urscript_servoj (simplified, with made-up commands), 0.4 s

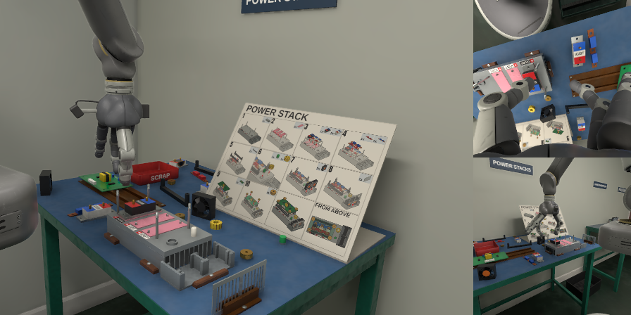R joints -5 14 8 127 -15 45 -55, 459 88 141, 0 0 -100, 52 85 0, 68, tips 0 -46 176, 30 125 157, 0 45 178, -30 125 157. Torso joints 747. Base. Camera -134 -564 391, 84 49 -24, 51 -86 6
servoj([-0.0892, 0.2412, 0.1399, 2.2250, -0.2605, 0.7848, -0.9536])
rq_move(141)
set_thumb([0.000, -0.046, 0.176])
set_index([0.030, 0.125, 0.157])
set_middle([0.000, 0.045, 0.178])
set_ring([-0.030, 0.125, 0.157])
set_torso([0.747])
set_base([0.000, 0.000, 0.0000])

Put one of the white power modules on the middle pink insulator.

servoj([-0.0490, 0.2637, 0.2528, 2.2016, -0.3073, 0.7956, -1.4052])
rq_move(140)
set_thumb([0.000, -0.047, 0.176])
set_index([0.030, 0.124, 0.157])
set_base([0.000, 0.000, 0.0002])
